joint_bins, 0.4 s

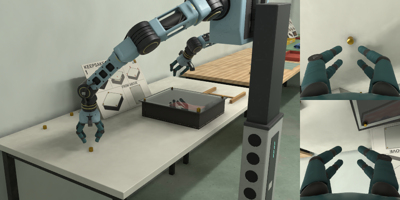R joints 38 58 -74 111 12 -67 -1, 500 -280 981, 60 -22 -77, 34 94 0, 34, tips 18 -25 131, 19 25 131, -19 25 131, -19 -25 131. L joints 52 58 -98 50 114 -42 -156, 447 498 854, 13 -12 -98, 71 71 0, 34, tips 19 25 131, 19 -25 131, -19 -26 131, -19 26 131. Torso joints 894. Base. Camera -553 1505 1446, 55 -78 -30, -82 -57 0

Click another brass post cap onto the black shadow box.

128 128 128 128 128 128 128 78 128 128 128 128 128 128 128 128 128 128 128 128 115 109 138 96 138 126 109 77 128 128 128 128 128 128 128 128 128 128 128 128 128 128 128 128
